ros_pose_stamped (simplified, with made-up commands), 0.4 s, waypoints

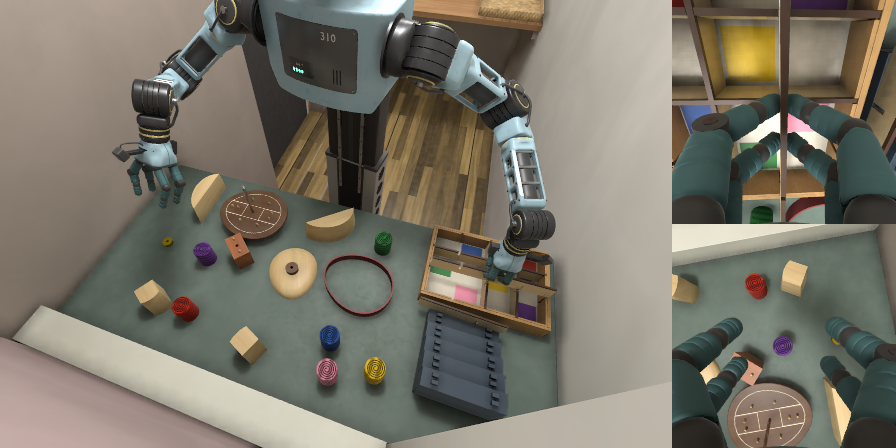R 491 -241 1174, 50 -1 -87, -1 -100 0, 63, tips 19 -40 131, 19 40 131, -19 40 131, -19 -40 131. L 188 559 942, 5 0 -100, 99 16 5, 0, tips 19 7 130, 19 -8 130, -19 -8 131, -19 7 130. Base. Camera 731 388 1769, -49 -29 -82, -47 88 -3
right_pose: {position: {x: 0.4910, y: -0.2410, z: 1.1740}, orientation: {x: 0.966, y: -0.006, z: 0.258, w: 0.001}}
right_gripper: {position: 0.0635}
right_thumb: {thumb_x: 0.0186, thumb_y: -0.0398, thumb_z: 0.1311}
right_index: {index_x: 0.0186, index_y: 0.0399, index_z: 0.1313}
right_middle: {middle_x: -0.0186, middle_y: 0.0399, middle_z: 0.1313}
right_ring: {ring_x: -0.0186, ring_y: -0.0401, ring_z: 0.1311}
left_pose: {position: {x: 0.1875, y: 0.5593, z: 0.9422}, orientation: {x: 0.648, y: 0.761, z: 0.019, w: 0.020}}
left_gripper: {position: 0.0000}
left_thumb: {thumb_x: 0.0187, thumb_y: 0.0068, thumb_z: 0.1298}
left_index: {index_x: 0.0186, index_y: -0.0076, index_z: 0.1302}
left_middle: {middle_x: -0.0186, middle_y: -0.0076, middle_z: 0.1307}
left_ring: {ring_x: -0.0186, ring_y: 0.0069, ring_z: 0.1302}
base: {forward: 0.0000, left: 0.0000, turn_left: 0.000}

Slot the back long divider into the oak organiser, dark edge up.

right_pose: {position: {x: 0.4911, y: -0.2409, z: 1.1740}, orientation: {x: 0.966, y: -0.006, z: 0.258, w: 0.001}}
right_gripper: {position: 0.0637}
right_thumb: {thumb_x: 0.0186, thumb_y: -0.0402, thumb_z: 0.1312}
right_index: {index_x: 0.0186, index_y: 0.0398, index_z: 0.1314}
right_middle: {middle_x: -0.0186, middle_y: 0.0398, middle_z: 0.1314}
right_ring: {ring_x: -0.0186, ring_y: -0.0401, ring_z: 0.1314}
left_pose: {position: {x: 0.1885, y: 0.5599, z: 0.9265}, orientation: {x: 0.648, y: 0.761, z: 0.018, w: 0.018}}
left_thumb: {thumb_x: 0.0187, thumb_y: -0.0178, thumb_z: 0.1140}
left_index: {index_x: 0.0186, index_y: 0.0290, index_z: 0.1013}
left_middle: {middle_x: -0.0186, middle_y: 0.0300, middle_z: 0.1006}
left_ring: {ring_x: -0.0186, ring_y: -0.0298, ring_z: 0.1011}
base: {forward: -0.0001, left: 0.0000, turn_left: 0.000}
